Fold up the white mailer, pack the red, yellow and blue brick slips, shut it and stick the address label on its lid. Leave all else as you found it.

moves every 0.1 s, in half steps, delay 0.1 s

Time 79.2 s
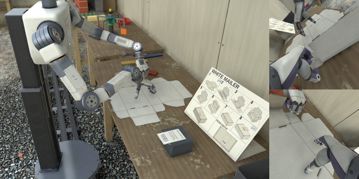C531 R515709589500600500579499561096t515488623i521606624m504606625r487607622l472604602e443671511 L511714647500600500470500595007t516483607i520465572m506456575r490460566l478461559e432647696

R500514500 L500512502
R500528500 L499526506
R500538500 L497536506
R500536500 L499534506
R500524500 L500522500
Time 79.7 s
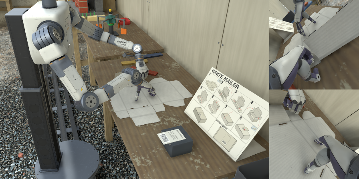C531 R515714589500600501579499561096t515488623i521606624m504606625r487607622l472604602e442672512 L510719647500600500470500595007t516483607i520465572m506456575r490460566l478461559e432648695

R498516498498500502500 L500510496
Rm501501500 L503510490
L508510483
Rm501501501 L509510475
L509510473
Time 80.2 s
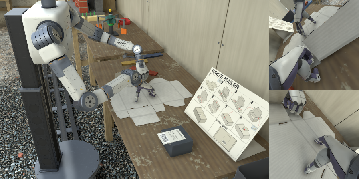C531 R515715589502600501579498561096t515488623i521606624m504606624r487607622l472604602e441672512 L511719646500600500470500595007t516483607i520465572m506456575r490460566l478461559e432649693

Rt501500500 L506508481
hold
L503500488
Rm501502501 L504488486
L506476485
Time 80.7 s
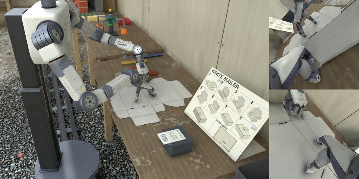C531 R515714589503600501579497561096t515487623i521606624m504605625r487607622l472604602e441672512 L512719644500600501470499595010t516486608i520465572m506456575r490460566l478461559e434650692

L506466483
L507458479
L509454473
Rm502502501 L512452463
Rt501501501 L516454452
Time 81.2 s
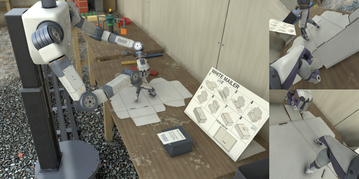C531 R515714589503600501580497560096t515487623i521606624m503606625r487607622l472604602e441672511 L513710640500600500470500595011t516487608i520465572m506456575r490460566l478461559e434648694

L519462438
L525476428
Rm503502500 L525496424
L525516426
L522536434
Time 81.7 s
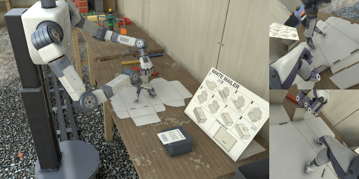C531 R515714588503600501580497560096t515488623i521606624m503607626r487607622l472604602e441672511 L517701627500600500470500595007t516483607i520465572m506456575r490460566l478461559e441647689

Rm502501500 L521550442
L515560456e519518458
Rm502501500 L514558463
L509550475
L506544485
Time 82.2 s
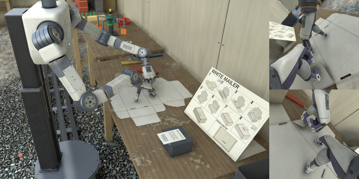C531 R516715589502600501580497560096t515488623i521606624m504607625r487607622l472604602e441672511 L521712613500600500470500595007t516483607i520465572m506456575r490460566l478461559e447651678

L503528494
Rm501500501 L504514498
hold
Rm501499501
Rt500499499
Rt500498499
Rt500497499
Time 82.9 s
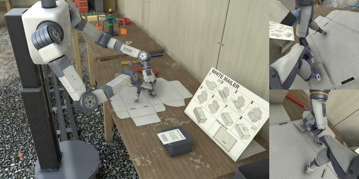C531 R515715589502600501580498560096t515487622i521606624m504607625r487607622l472604602e441672512 L521716612500600500470500595008t516484607i520465572m506456575r490460566l478461559e448653675

R498510500t500496499m501499501 L502490504
R498506500t500496498m501498501 L499466508
R500498500t500496498 L496444520
R498494500t500502501 L490440533
R498488502t500505502 L486450549
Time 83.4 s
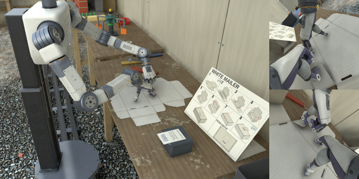C531 R515714588501600501580499561096t515482620i521606624m505607625r487607622l472604602e441672511 L521709614500600500470500595007t516483607i520465572m506456575r490460566l478461559e447651678

R500484502t500505502 L481460556
R502482500m499500500 L479470562
R500484500 L479474562
R500486500 L483478558
R500488500 L486482547
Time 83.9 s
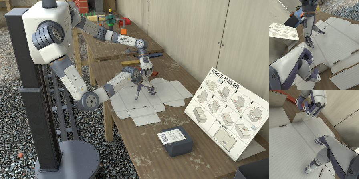C531 R515711589500600500579500561096t515488623i521606624m504606626r487607622l472604602e442672511 L516700628500600500470500595007t516483607i520465572m506456575r490460566l478461559e441647689

L490488531
L494494515
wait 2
R500500500
hold
Ri499500500m500494500r500499500
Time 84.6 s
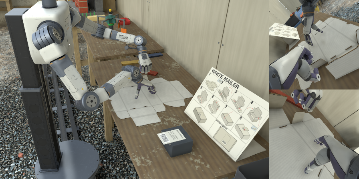C531 R515709589500600500579500561096t515488623i521606624m504606626r487607622l472604602e443671511 L515698634500600500470500595007t516483607i520465572m506456575r490460566l478461559e438644694

Ri497500500m500469494r500480501l501492504
Ri495500499m501446474r501448487l503463506
Rm502451456r502438457l507439486
Rm500473461r502460447l506448460
Rm501491476l504475456
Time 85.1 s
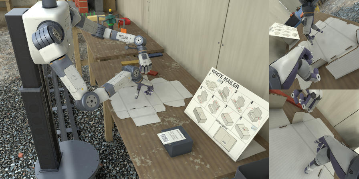C531 R515709589500600500579500561072t515488623i517602625m505548591r489544593l477550599e443671511 L515698634500600500470500595007t516483607i520465572m506456575r490460566l478461559e438644694

Ri499504499r501499488l500497475
Rm500499495r500500498l501500492
Rm500500498r500500498l501500498
Rr500501497l500500498
Rr500500498l500500498
Rl500500498 Li500500501
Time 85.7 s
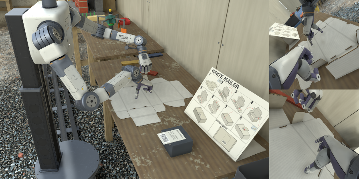C531 R515709589500600500579500561072t515488623i515605624m506543575r490540567l479539562e443671511 L515698634500600500470500595007t516483607i520465572m506456575r490460566l478461559e438644694

Rr500500499l500500498 Lt501502505i500500517m500500506r500500502
Lt502510513i501482544m499492527r500502516l502503507
Lt499520516i502447550m498465545r498483545l500496532
Lt498524510i501437531m498442540r496449552l496468547
Lt501517504i501452508m499448521r497435535l491438534
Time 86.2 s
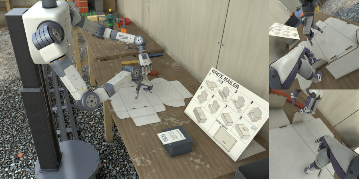C531 R515709589500600500579500561072t515488623i515605624m506543575r490540566l478539560e443671511 L515697633500600499470501595047t516499623i521436623m505436615r489455601l481462582e438644694

Lt500508500i500473497m499474503r500458510l493442510
Lt499503499m500490499r501482499l498471496
Lr501491498l500489495
Lr500493499l501494497
Lt500501500
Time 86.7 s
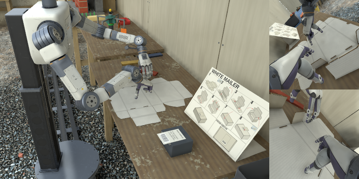C531 R515709589500600500579500561072t515488623i515605624m506543575r490540566l478539560e443671511 L515698634500600500470500595096t515512623i522394624m504395625r488395622l471399604e438645694

hold
R500500498 L502502498 B500500501
R501500492500502500500 L503500492500502500500 B500500503
R502500486 L506500487500504500500 B500500507
R502500480500504500500 L508500481500504500500 B500500510
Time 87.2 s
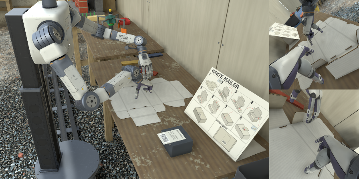C531 R515709589500600500579500561072t515488623i515605624m506543575r490540566l478539560e443671511 L515698634500600500470500595096t515512623i522394624m504394625r488393622l472396602e438645693

R501500474500506500500 L511502475500506500500 B500500513
R502500468500508500500 L512500469500506500500 B500500516
R502500462500508500500 L515500461500508500500 B500500519
R503500460500508500500 L517500460500508500500 B500500520
R503502456500510500500 L517500456500510500500 B500500521
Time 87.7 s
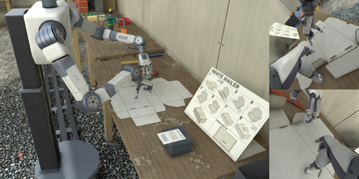C531 R515709589500600500579500561072t515488623i515605624m506543575r490540566l478539560e444672510 L514698634500600500470500595096t515512623i522394624m504394625r488393622l472396602e437646692

R503500456500510500500 L517498456500510500500e533498474 B500499522
R503500454500510500500 L517500456500510500500 B500499523
R501500456500510500500 L517500456500510500500 B500500522
R503500458500510500500 L517500458500508500500 B500500520
R502500462500508500500 L517500462500508498500 B500500519
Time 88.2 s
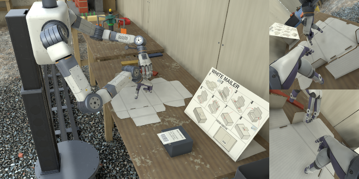C531 R515709589500600500579500561072t515488623i515605624m506543575r490540566l478539560e447672508 L514698634500600500470500595096t515512623i521394624m504394625r488393622l472396602e435646689

R502500466500506500500 L514500467500508498500 B500500517
R502500470500506500500 L511500471500506500500 B500500515
R503500476500506500500 L509500477500504500500 B500500512
R502500484 L508500481500504500500 B500500508
R501500490 B500500505
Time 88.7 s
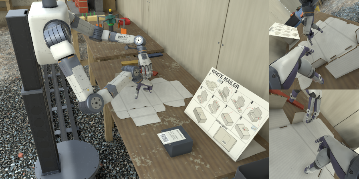C531 R515709589500600500579500561072t515488623i515605624m506543575r490540566l478539560e449672507 L514698634500600500470500595096t515512623i522394624m504394625r488393622l472396602e434646686

L502500496
hold
hold
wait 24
R486500478500486500500t500504501i499496501 L496508481500486500500
R473502455500468500500t500516501i499483499 L493516459500468500500
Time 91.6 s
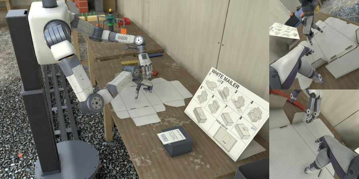C531 R515709589500600500579500561072t515488623i515605624m506543575r490540566l478539560e449672506 L515698634500600500470500595096t515512623i522394624m504394625r488393622l472396602e434646686

R456504428500450500500t500517498i500484498 L477524439502450500500
R448504415500438500500t500514494i500487492 L464524431502438500500
R441502406500432500500t500511487i501487484 L441524435500432500500
R441500406500428502500t501510485 L428522443498430500500
R441496404500428502500t501505491i501497492 L418520446498428500500
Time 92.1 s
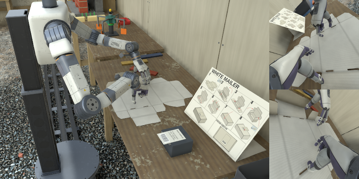C531 R505710573501600500548500588038t515509617i515582616m506543575r490540566l478539560e448660483 L508703621499600501434499575096t515512623i521394624m504394625r488393622l472396602e426654686

R443496403502430502500t500503497i500501500 L418518446500428498500
R441504402502430502500t500508498i501494498m500500498r500500498l501501498 L418518444500428498500
R441514406500432502500t500502499i500498499m500500499r500500499l501500500 L422518444500432500500
R449522423500440502500t501506498i501494497m500500498r500500498l500500498 L431518452500440500500
R460522445500454502500t500497499i499503500m500500501r500500501l500500501 L446514463502454500500
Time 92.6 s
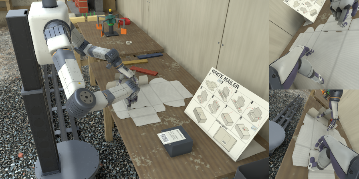C531 R490710549501600500491500600024t516519607i516574607m506543573r490540565l479539559e446641464 L487708608500600499403500526096t515512623i521394624m504394625r488393622l472396602e408670676

R477516471500472502500 L470508478502472500500
R491506489 L489504491
Rt500499500i500501501 L500502500
hold
hold
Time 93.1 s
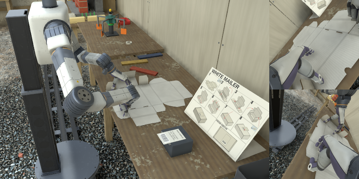C531 R485713542500600500469500595028t516517607i516577607m506543574r490540566l479539560e445639462 L480709603501600500400501503096t515512623i521394624m504394625r488393622l472396602e402676666

Ri504495503
hold
Ri504490497
Ri503490496
Ri502490495
